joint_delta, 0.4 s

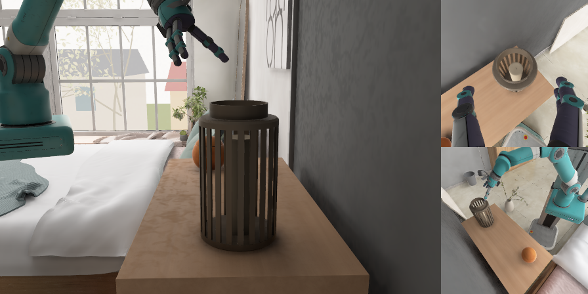R joints 56 35 70 -11 41 79, 399 -499 330, 36 -53 -77, -83 -56 0, 106, tips 0 -69 119, 10 68 120, -10 68 120. Torso joints 575. Camera 148 -1189 320, 37 90 -21, 92 -38 -1

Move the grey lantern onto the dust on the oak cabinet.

done
